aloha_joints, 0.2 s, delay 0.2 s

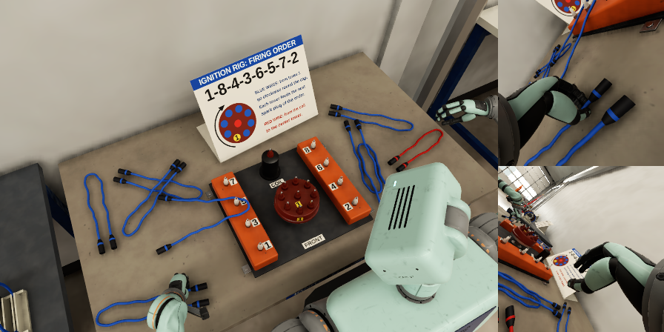R joints -7 77 27 81 -53 92 71, 411 -475 213, 37 58 -72, 35 63 69, 22, tips 13 22 105, 20 57 106, 5 57 105. L joints -19 58 20 127 83 -70 20, 353 398 11, 0 -2 -100, -96 29 -1, 6, tips 13 -33 102, 19 -51 104, 5 -50 104. Torso joints 207. Base. Camera 2 338 1052, 52 -23 -83, -44 -90 -3
[-0.338, 1.014, 0.353, 2.225, 1.446, -1.228, 0.344, 0.07, 0.013, -0.033, 0.102, 0.019, -0.051, 0.104, 0.005, -0.050, 0.104, -0.114, 1.335, 0.475, 1.420, -0.929, 1.614, 1.246, 0.27, 0.013, 0.022, 0.105, 0.020, 0.057, 0.106, 0.005, 0.057, 0.105, 0.207, 0.000, 0.000, 0.000]

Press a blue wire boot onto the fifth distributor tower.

[-0.347, 1.037, 0.375, 2.237, 1.470, -1.238, 0.364, 0.00, 0.014, -0.044, 0.098, 0.018, -0.045, 0.103, 0.005, -0.044, 0.102, -0.115, 1.335, 0.476, 1.421, -0.929, 1.614, 1.246, 0.27, 0.013, 0.022, 0.105, 0.020, 0.056, 0.106, 0.005, 0.057, 0.105, 0.207, 0.000, 0.000, 0.000]
